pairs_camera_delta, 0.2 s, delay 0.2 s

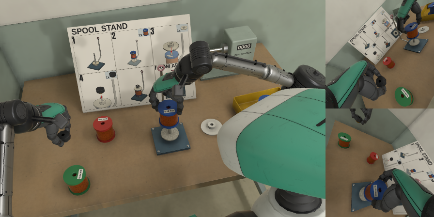R 17 0 897, 13 70 71, -89 -23 39, 51, tips 14 13 125, 24 79 125, 5 80 125, -10 43 56, -22 42 51. L -260 72 794, 6 69 72, -19 72 -67, 14, tips 15 -27 124, 15 -67 125, 6 -45 62, -10 -43 56, -22 -42 51. Base. Camera 795, -5 -69 -72

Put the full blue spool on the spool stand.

R: position x=+0 y=+8 z=+8 rotation rx=+0.0 ry=-0.1 rz=+0.1 grip=-15 thumb thumb_x=+2 thumb_y=+32 thumb_z=-7 index index_x=-2 index_y=-16 index_z=-3 middle middle_x=+1 middle_y=-13 middle_z=-3 ring ring_x=+0 ring_y=+0 ring_z=+0 little little_x=+0 little_y=+0 little_z=+0 | L: position x=+0 y=+0 z=+0 grip=-14 thumb thumb_x=+1 thumb_y=-13 thumb_z=-3 index index_x=+2 index_y=+13 index_z=-3 middle middle_x=+0 middle_y=+0 middle_z=+0 ring ring_x=+0 ring_y=+1 ring_z=+0 little little_x=+1 little_y=+0 little_z=+0
